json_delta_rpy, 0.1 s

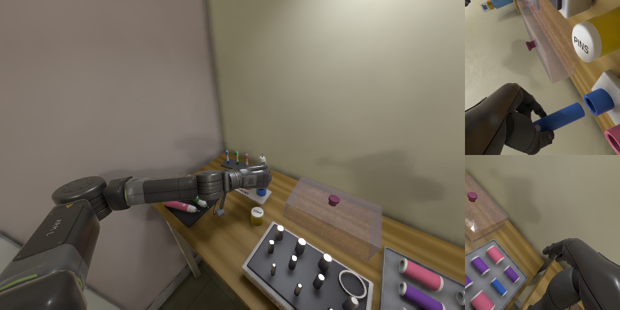R 380 -374 258, 0 0 -100, 100 0 0, 96, tips 15 -12 123, 21 106 124, 4 106 125, -13 107 122, -28 104 102. L 592 141 131, 95 5 -32, -5 100 -1, 10, tips 15 -29 124, 15 -63 125, 7 -45 62, -10 -42 56, -22 -42 51. Base. Head 24 25. Camera 163 37 500, 74 38 -55, 41 -91 -7

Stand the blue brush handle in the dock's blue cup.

{"left": {"position": {"x": -0.1, "y": -0.9, "z": -6.1}, "grip": 0.00}}
